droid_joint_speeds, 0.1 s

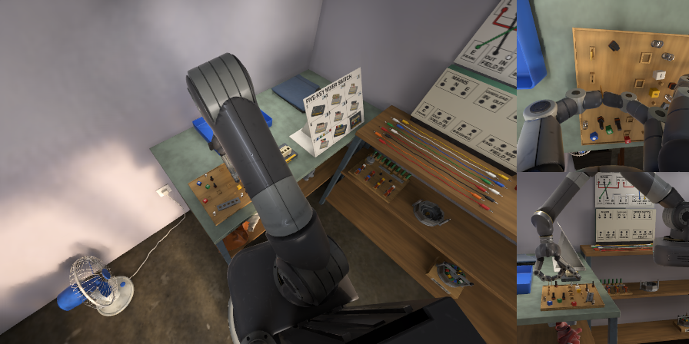R joints -20 44 -15 96 -1 55 145, 617 84 63, -10 -3 -99, -94 -33 10, 0, tips 0 -12 157, 30 115 165, 0 9 159, -30 119 161. Torso joints 770. Camera 20 135 830, 54 -18 -82, -31 -95 0

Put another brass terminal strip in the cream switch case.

[0.23, -0.07, -0.12, 0.05, -0.12, 0.03, -0.36, 1.00, 0.000, 0.000, 0.000, 0.000, -0.015, 0.018, 0.000, 0.000, 0.000, 0.000, -0.022, 0.021, 0.000]
